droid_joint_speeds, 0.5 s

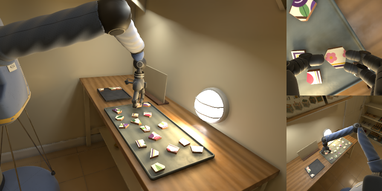R joints 111 22 -118 98 -68 16 105, 794 -72 39, 0 0 -100, 52 85 0, 43, tips 0 -33 159, 15 32 160, -15 32 160. Torso joints 516. Base. Camera 472 -1062 519, 32 87 -37, 95 -31 7

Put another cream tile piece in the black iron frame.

[0.01, -0.36, 0.10, -0.10, 0.01, 0.09, -0.11, 0.82, 0.000, 0.002, 0.000, 0.000, 0.000, 0.000, 0.000, -0.002, -0.002, -0.001, 0.000, 0.000, 0.000]
